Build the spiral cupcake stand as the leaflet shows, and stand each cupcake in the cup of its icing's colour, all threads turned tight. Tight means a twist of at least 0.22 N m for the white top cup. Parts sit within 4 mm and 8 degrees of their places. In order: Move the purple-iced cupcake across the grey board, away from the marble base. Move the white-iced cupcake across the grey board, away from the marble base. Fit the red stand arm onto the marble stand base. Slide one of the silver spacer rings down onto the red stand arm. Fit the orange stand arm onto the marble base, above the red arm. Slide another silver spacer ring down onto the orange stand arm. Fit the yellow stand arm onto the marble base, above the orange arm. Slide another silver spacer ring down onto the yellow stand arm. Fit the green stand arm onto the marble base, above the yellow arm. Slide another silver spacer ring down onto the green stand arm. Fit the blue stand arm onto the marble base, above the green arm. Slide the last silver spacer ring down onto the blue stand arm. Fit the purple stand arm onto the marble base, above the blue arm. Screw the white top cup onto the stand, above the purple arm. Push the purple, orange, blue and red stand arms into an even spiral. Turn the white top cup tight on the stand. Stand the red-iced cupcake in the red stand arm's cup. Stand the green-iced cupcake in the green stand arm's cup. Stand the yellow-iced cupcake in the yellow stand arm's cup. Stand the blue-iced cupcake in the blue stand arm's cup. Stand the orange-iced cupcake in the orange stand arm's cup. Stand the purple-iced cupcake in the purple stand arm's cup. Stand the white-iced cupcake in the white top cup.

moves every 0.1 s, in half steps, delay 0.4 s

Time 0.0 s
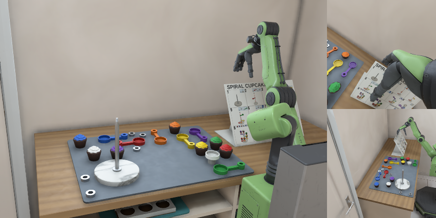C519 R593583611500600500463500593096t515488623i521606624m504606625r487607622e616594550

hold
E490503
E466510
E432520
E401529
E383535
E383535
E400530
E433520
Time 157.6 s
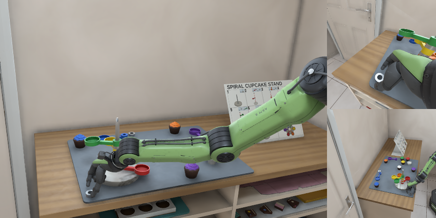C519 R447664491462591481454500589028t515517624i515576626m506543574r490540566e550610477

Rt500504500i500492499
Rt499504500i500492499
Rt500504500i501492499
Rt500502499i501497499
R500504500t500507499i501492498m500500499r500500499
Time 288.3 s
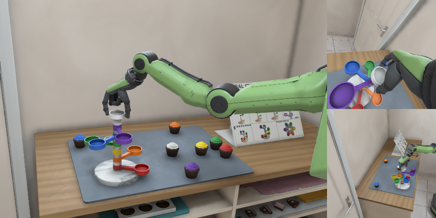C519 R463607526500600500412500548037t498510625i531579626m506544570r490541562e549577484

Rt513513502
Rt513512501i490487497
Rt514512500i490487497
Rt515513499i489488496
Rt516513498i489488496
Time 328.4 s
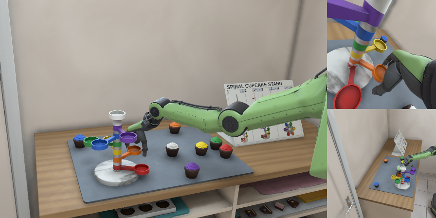C519 R480650543500600500423500564051t515502624i515592625m506544574r490540566e561594489

hold
R506500497
R510500496500502500500i500498500
R509500497
hold
hold
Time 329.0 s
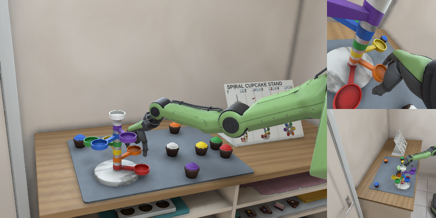C519 R481651543500600500423500564052t515502624i515593625m506544574r490540566e562595489

hold
Ri500497500
hold
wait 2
R496484501
R493464504499500499500
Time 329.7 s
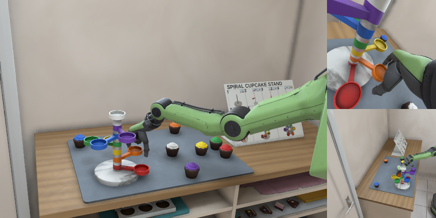C519 R482651543500600500424500565051t515502624i515592625m506544574r490540566e563597488

R489442506
R484426504499498496500i500500501
R480410503497496494500i500501500
R477400497496496496500
R476398490497496497500i500501500
R476398481496494499500i500501500
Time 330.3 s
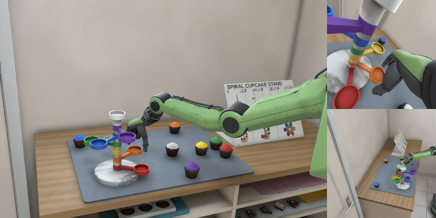C519 R479639544502600499424502564050t515502624i515590625m506544574r490540566e560591490

R472402471494492497500
R466408463494490497500
R462422453496488499500
R458438443497486500500
R455462437499484501500
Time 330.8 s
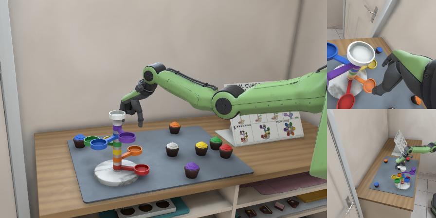C519 R473612540505600496421507560051t515502624i515592625m506544574r490540566e552575491

R453486434500484503500
R453514432500484503500
R453536432501482504500
R455558434503482506500
R461574440504484507500
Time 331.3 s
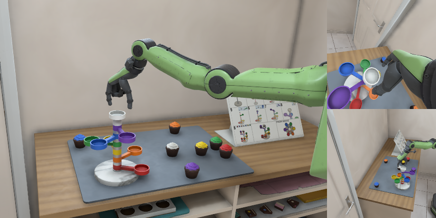C519 R462599525506600495413508549051t515502624i515592625m506544574r490540566e545562485

R472584449504486507500
R481586457504488507500
R488572470503490506500
R493552482503494506500
R490524493501498507500
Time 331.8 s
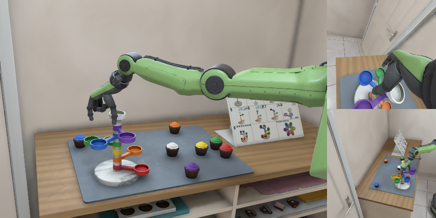C519 R451612510502600498407503537051t515502624i515592625m506544574r490540566e542565477

R489506503503502509500
R489494506503502509500
R494498503
R496498501501500504500
R496498501t499501500
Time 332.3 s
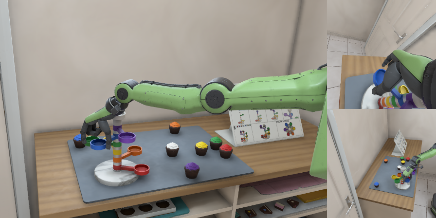C519 R448626504496600501405496531051t515502624i515592625m506544574r490540566e542569474

hold
Rt499502500
hold
hold
Rt499502500
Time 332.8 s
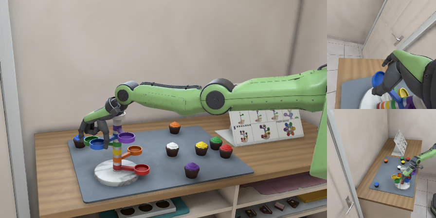C519 R446626505492600502406492532052t515501624i515592625m506544574r490540566e542571474

hold
Rt499503500
hold
hold
R496498501500500503500
R494498503501502504500
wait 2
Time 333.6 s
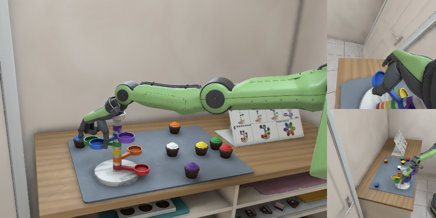C519 R446626505492600502406492532051t515502624i515592625m506544574r490540566e542571474

hold
hold
hold
R500488483496498496500t498501501
R502474467493498490500
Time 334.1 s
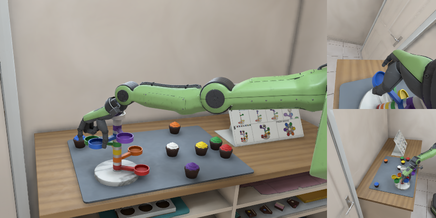C519 R446626505491600502406490532051t515502624i515592625m506544574r490540566e542570474

R503460466493498487500t500500501
R507454476493498487500t501499500
R510468496496500490500
R511488520500502494500t501499499
R514520540503504500500
R514544548504506504500
